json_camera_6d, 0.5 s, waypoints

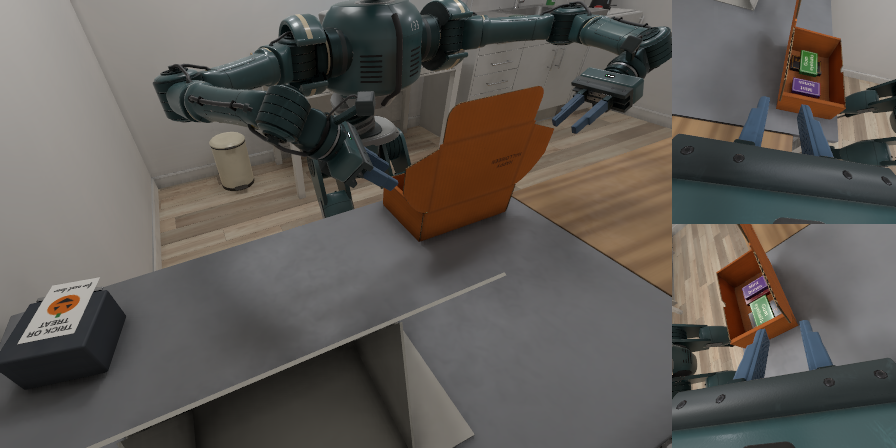R 85 -86 575, 75 30 58, 21 73 -65, 37. L 483 -211 691, -72 68 12, -40 -55 73, 34. Base. Camera 489, -5 -78 -63
{"right": {"position": [0.085, -0.086, 0.575], "rotation": [0.623, -0.614, -0.484, 0.211, 0.728, -0.652], "gripper": 0.037}, "left": {"position": [0.483, -0.211, 0.691], "rotation": [-0.563, -0.484, -0.670, -0.400, -0.549, 0.734], "gripper": 0.034}, "base": [0.000, 0.000, 0.000]}

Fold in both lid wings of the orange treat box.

{"right": {"position": [0.089, -0.081, 0.568], "rotation": [0.488, -0.801, -0.346, 0.412, 0.561, -0.718], "gripper": 0.037}, "left": {"position": [0.478, -0.205, 0.693], "rotation": [-0.564, -0.481, -0.671, -0.403, -0.549, 0.732], "gripper": 0.034}, "base": [-0.001, 0.000, 0.000]}
